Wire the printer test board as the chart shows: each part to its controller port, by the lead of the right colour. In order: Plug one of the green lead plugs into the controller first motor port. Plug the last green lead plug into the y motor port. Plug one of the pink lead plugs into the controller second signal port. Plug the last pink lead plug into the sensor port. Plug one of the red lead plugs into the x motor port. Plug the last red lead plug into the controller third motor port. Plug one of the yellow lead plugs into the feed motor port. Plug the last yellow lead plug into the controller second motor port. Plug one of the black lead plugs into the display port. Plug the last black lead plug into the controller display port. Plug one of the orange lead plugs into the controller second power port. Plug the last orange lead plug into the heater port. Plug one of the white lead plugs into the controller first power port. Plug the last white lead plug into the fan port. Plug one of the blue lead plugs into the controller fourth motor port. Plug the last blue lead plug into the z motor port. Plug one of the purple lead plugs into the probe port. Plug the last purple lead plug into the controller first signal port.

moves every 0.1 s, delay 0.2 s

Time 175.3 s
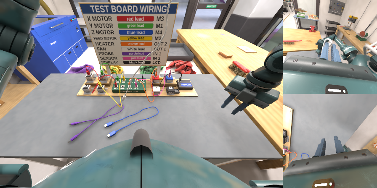C547 R586583306499600499563500423028e632539246 L516475316592518465465500406011e421520307 E500547

L522518475503498508500
L530525466504498511500
R501500501 L535530461505498513500e509482497
L535532460505498514500e511477495
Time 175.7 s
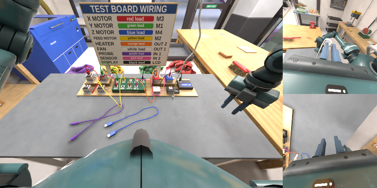C547 R586583306499600499563500423028e632539246 L525483306590530468467500406011e423517307 E500547

L526534465505497514500e511479495
L514537473504497514500e505484495
R500500501 L492542487504498514500e490493495
L472545500504498514500e476503495
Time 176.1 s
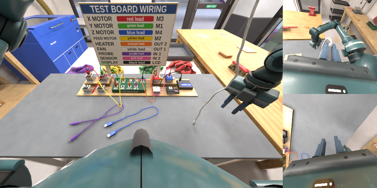C547 R586583306499600499563500423028e632539246 L536498291582551475471500404011e426509305 E500547

R499500501 L457539509504497514500e468507493
L448530512504497514500e465506490
L442520513504498515500e463503486
R501500501 L437512515503498515500e464501483
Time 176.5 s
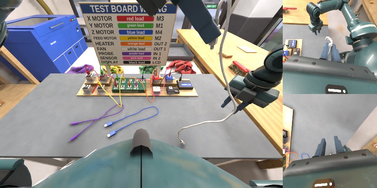C547 R586583306499600499563500423028e632539247 L520515293571568482475500403011e413511301 E500547

L435508515503497515500e466501481
L435507515503497515500e469501480
L435506515503497516500e472502480
R500500501 L435507515503497516500e474503480
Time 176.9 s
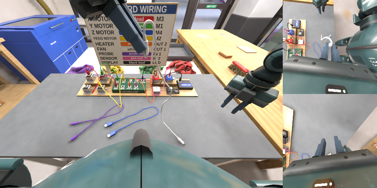C547 R587583307499600499563500423028e632539247 L492520299555582488479500402011e398512293 E500547

L438513514503498515500e476506481
L442520513503498515500e478509482
L448532512502497515500e479513483
R501500501 L455543510502497515500
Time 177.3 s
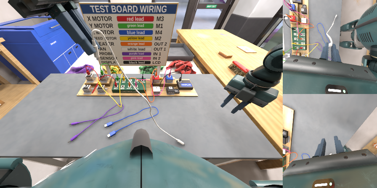C547 R587583307499600499563500423028e632539247 L462527306534594495484500401011e387515285 E500547

R501500501500500499500 L458549509502498516500
L459551509502498516500
R500500501 L460551508502497515500
L460552508502497515500
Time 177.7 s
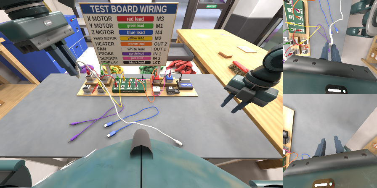C547 R587583307499600499563500423028e632539247 L446547309514599498487499401011e379523278 E500547

L461551508502498515500e487516484
L461551508502498515500e489515485
R501500501 L461550508502497515500e491515487
L462548507502497514500e493515489
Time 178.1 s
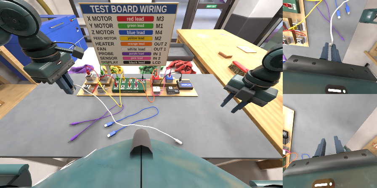C547 R587583307500600499564500423028e632539248 L429570313492600500491500400011e373531271 E500547

L469539506501498511500e496510492
L478528504501499508500e498507496
L488513503501499505500
hold
